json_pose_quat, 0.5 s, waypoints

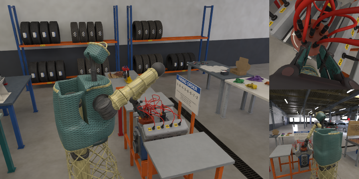R 559 163 124, 46 4 -89, 10 -99 1, 28. Base. Camera -278 -1453 1128, 39 84 -37, 91 -42 -1
{"arm": {"position": [0.559, 0.163, 0.124], "rotation": [0.009, -0.970, -0.049, -0.238], "gripper": 0.028}, "base": [0.000, 0.000, 0.000]}

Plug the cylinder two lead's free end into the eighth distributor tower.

{"arm": {"position": [0.477, 0.150, 0.291], "rotation": [0.008, -0.971, -0.050, -0.236]}}
